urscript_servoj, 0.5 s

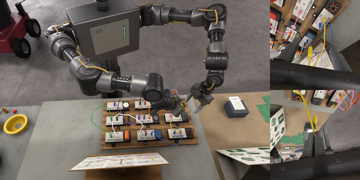R joints 95 -4 -91 54 -59 26 62, 603 144 352, -7 61 -79, -99 -11 0, 2. L joints 108 33 -124 84 -53 30 52, 601 252 287, -1 -31 -95, 100 -6 0, 70. Torso joints 906. Base. Camera 884 -239 1032, -55 28 -79, 45 89 0
servoj([1.6581, -0.0781, -1.5964, 0.9501, -1.0213, 0.4597, 1.0791]) # right
rq_move(249) # right
servoj([1.8917, 0.5728, -2.1631, 1.4575, -0.9230, 0.5176, 0.9157]) # left
rq_move(92) # left
set_torso([0.906])
set_base([0.000, 0.000, 0.0000])

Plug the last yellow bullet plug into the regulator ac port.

servoj([1.6581, -0.0747, -1.5967, 0.9520, -1.0223, 0.4602, 1.0773]) # right
rq_move(255) # right
servoj([1.8911, 0.5726, -2.1624, 1.4590, -0.9231, 0.5169, 0.9165]) # left
set_base([0.000, 0.000, 0.0002])
